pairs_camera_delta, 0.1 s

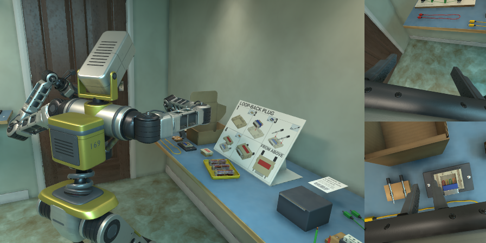R 3 74 1452, 30 86 42, 44 26 -86, 24. L -551 -133 1428, 45 40 80, 53 60 -59, 110. Camera 536, 3 -96 -28

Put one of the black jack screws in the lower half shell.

R: position x=-11 y=-7 z=+34 rotation rx=+3.3 ry=+2.2 rz=-7.3 | L: position x=+0 y=+0 z=+0
